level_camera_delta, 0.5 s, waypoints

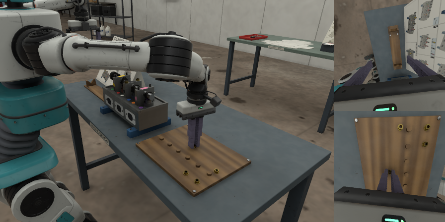R 102 487 753, 0 100 0, -89 0 -46, 12. L -409 289 1278, 0 100 0, 80 0 59, 128. Base. Camera 504, 0 43 90, 100 -1 0

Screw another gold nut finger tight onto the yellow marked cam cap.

R440399559500432500488 L500500500500500500500 B500500500
